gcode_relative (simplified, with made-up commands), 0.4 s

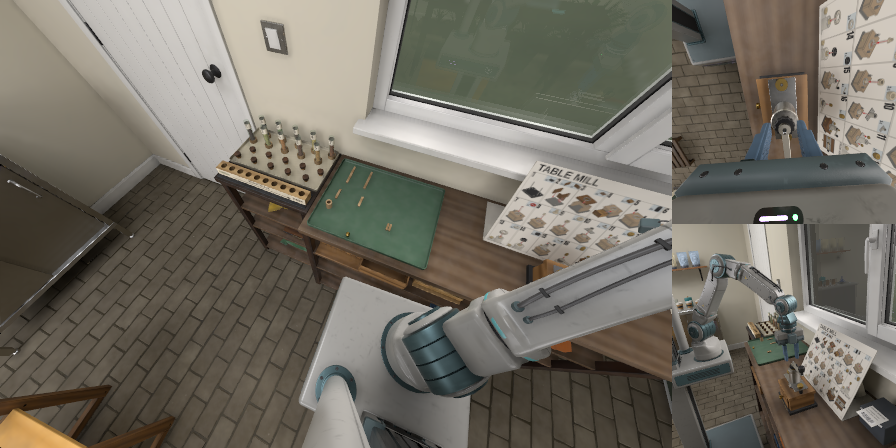R 402 -421 220, 0 0 -100, 100 -6 0, 36. Base. Camera -14 173 754, 47 18 -87, 35 -94 0

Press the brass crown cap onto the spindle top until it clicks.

G91 G1 X0.7 Y80.5 Z-7.4 A-0.9 B0.1 C-8.1 S36.1
